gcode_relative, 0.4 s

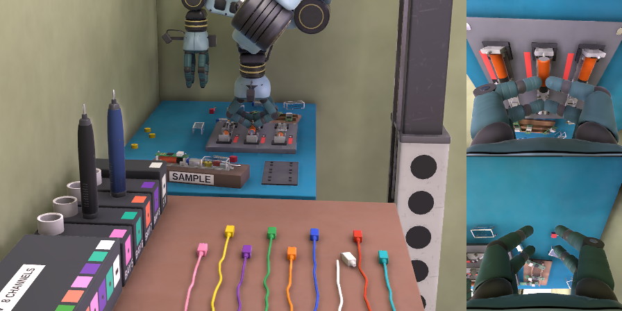R 441 -267 97, 0 -1 -100, 0 -100 1, 31, tips 18 -24 131, 19 24 131, -19 24 131, -19 -23 131. L 275 -19 37, 0 -14 -99, 100 1 0, 3, tips 19 9 109, 19 -11 109, -19 -6 107, -19 6 107. Base. Camera 160 1763 526, 9 -95 -30, -100 -9 0

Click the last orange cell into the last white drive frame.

T1 G91 G1 X0.0 Y0.0 Z0.0 A0.0 B0.0 C0.0 S31.0
T2 G91 G1 X-0.1 Y0.9 Z-7.4 A0.0 B0.0 C0.0 S0.0
